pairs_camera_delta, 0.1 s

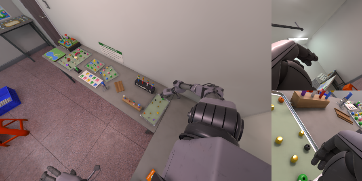R 320 73 1013, 1 49 87, -99 -13 8, 29, tips 15 25 124, 22 69 126, 5 69 125, -11 40 66, -27 38 59. L -378 407 457, -77 14 62, 58 56 59, 96, tips 15 12 123, 26 -105 124, 5 -106 125, -16 -106 122, -40 -102 103. Base. Camera 983, 0 -50 -87

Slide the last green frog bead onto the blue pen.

R: position x=-1 y=+8 z=+15 rotation rx=+0.0 ry=+0.0 rz=+0.1 grip=-1 thumb thumb_x=+0 thumb_y=+0 thumb_z=+0 index index_x=+0 index_y=-1 index_z=+0 ring ring_x=+0 ring_y=+0 ring_z=+0 little little_x=+0 little_y=+0 little_z=+0 | L: position x=+0 y=+0 z=+0 | base forward=+0 left=+0 turn_left=+0.0
